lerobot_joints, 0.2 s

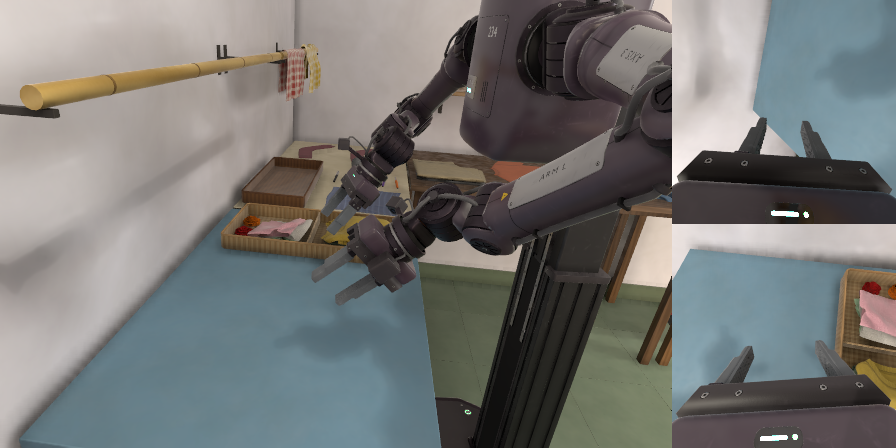R joints 24 45 -69 130 -17 -78 85, 390 -56 174, 60 10 -79, 16 -99 0, 89. L joints 76 82 -141 139 37 -47 -17, 385 241 188, 75 -5 -66, -66 -11 -74, 49. Torso joints 825. Base. Camera 395 817 547, -2 -91 -40, -100 -1 6
{"right_j1.pos": 24.3, "right_j2.pos": 44.8, "right_j3.pos": -68.6, "right_j4.pos": 130.2, "right_j5.pos": -17.4, "right_j6.pos": -77.9, "right_j7.pos": 85.1, "right_grip.pos": 81, "left_j1.pos": 76.1, "left_j2.pos": 82.3, "left_j3.pos": -141.3, "left_j4.pos": 139.1, "left_j5.pos": 36.8, "left_j6.pos": -47.3, "left_j7.pos": -17.2, "left_grip.pos": 44, "t1.pos": 824.8, "forward.pos": 0.0, "left.pos": 0.0, "turn_left.pos": 0.0}

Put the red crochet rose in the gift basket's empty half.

{"done": true}
